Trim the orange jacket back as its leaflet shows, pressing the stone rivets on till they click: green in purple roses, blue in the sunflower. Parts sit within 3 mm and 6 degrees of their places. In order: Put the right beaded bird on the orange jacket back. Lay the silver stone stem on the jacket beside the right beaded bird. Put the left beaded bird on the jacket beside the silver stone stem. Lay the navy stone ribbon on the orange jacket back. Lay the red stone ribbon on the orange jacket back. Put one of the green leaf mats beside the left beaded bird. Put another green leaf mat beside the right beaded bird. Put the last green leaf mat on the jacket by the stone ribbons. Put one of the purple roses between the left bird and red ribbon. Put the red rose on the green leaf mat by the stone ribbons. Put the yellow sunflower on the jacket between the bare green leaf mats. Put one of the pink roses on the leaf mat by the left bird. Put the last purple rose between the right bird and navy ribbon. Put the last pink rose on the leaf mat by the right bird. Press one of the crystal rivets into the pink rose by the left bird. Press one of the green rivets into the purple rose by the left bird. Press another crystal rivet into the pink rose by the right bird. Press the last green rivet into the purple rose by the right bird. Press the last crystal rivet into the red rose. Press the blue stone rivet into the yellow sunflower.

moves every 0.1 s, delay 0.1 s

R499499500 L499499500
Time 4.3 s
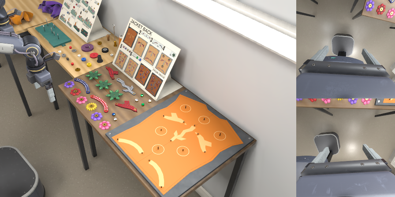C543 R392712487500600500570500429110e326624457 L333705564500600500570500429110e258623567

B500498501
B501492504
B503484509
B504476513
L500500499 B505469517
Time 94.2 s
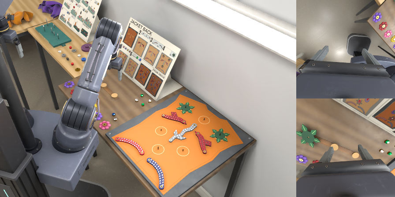C543 R448756572500600500593500463080e460651509 L334709556500600500596500471110e307629485

R456505530
R457508529
R459510528
R469510522
R476509516
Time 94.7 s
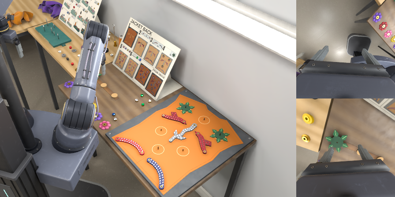C543 R426761587500600499593499463080e446662523 L334709556500600500596500471110e307629485

R487506509
R495502503
hold
hold
hold
R501500499
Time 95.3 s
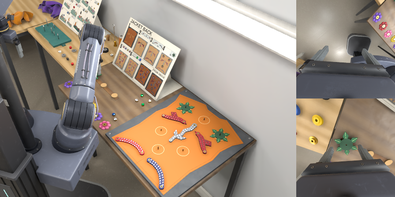C543 R422763590500600500593500463080e443665525 L334709556500600500596500471110e307629485

hold
R502500498
R503500498
R502500499
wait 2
R500503500
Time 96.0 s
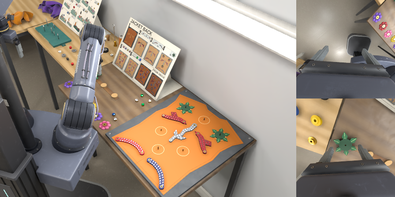C543 R423763590500600500593500463080e443665525 L334709556500600500596500471110e307629485

R501507500
R501510500
R501511499
R501508499
R501504499
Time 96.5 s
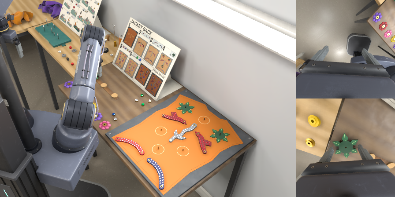C543 R423768590500600500593500463080e443668526 L334709556500600500596500471110e307629485

hold
R500500499
R500500499500500500460
R500499499500500500460
R500499499501500500460
hold
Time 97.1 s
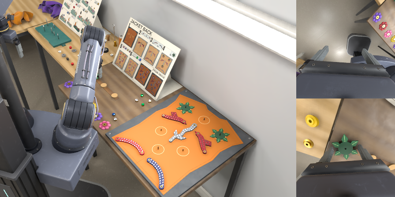C543 R423769590500600500593500463077e443668526 L334709556500600500596500471110e307629485

R501499499500500500460
R501499499500500500490
R500499499500500500490
R500499499500500500490
hold
hold
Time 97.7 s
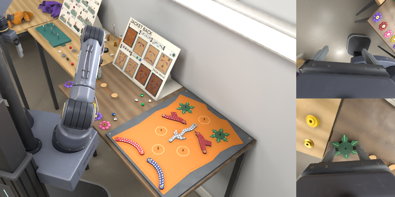C543 R423768590500600500593500463068e443668526 L334709556500600500596500471110e307629485

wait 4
R500499499
hold
hold
R500493499
R501487498e505496497
R503481495
R507478490
R514478478
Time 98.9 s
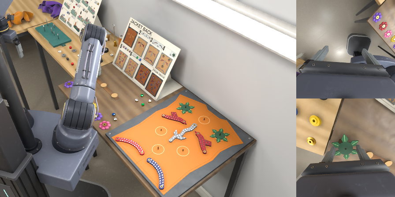C543 R424761588500600501593500463068e445663523 L334709556500600500596500471110e306630485

R522481466
R527489459
R529495455
R530498455
R531499454
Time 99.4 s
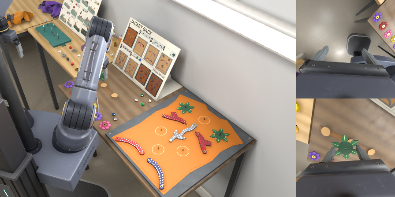C543 R438756567500600501593500463068e456648508 L334709555500600500596500471110e307630485

R531500454
R530500454
R530499454
R530499454
R530499454
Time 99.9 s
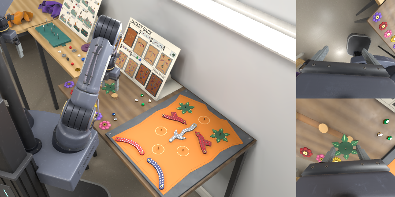C543 R454756544500600501593500463068e464641494 L334709555500600500596500471110e307629485

R529500455
R529500455
R530499455
R530499454
R529500455
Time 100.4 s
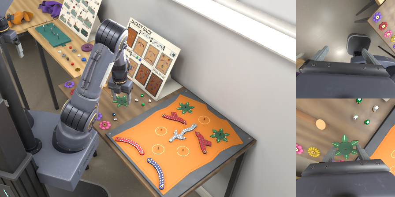C543 R472756517500600501593500463068e471634471 L334709555500600500596500471110e307629485

R530500453
R530499454
R530499454
R530500454
R529500454
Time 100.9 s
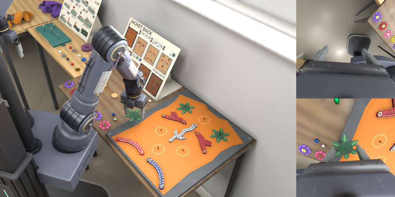C543 R488756492500600501593500463068e470631455 L334709555500600500596500471110e307629485

R530500454
R530501455
R530503455
R528505457
R527506458
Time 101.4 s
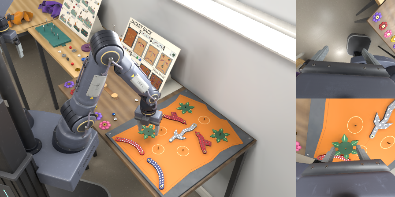C543 R505758468500600501593500463068e470631449 L334709555500600500596500471110e307629485

R523507465
R516506475
R508504486
R503501494
R500500499
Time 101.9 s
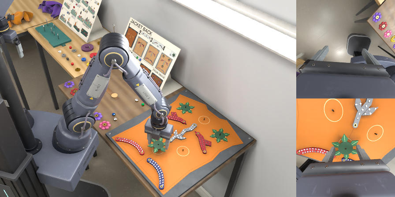C543 R512760456500600500593500463068e474634450 L334709555500600500596500471110e307629485

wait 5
R499500501
hold
hold
R499499499
hold
R499501499
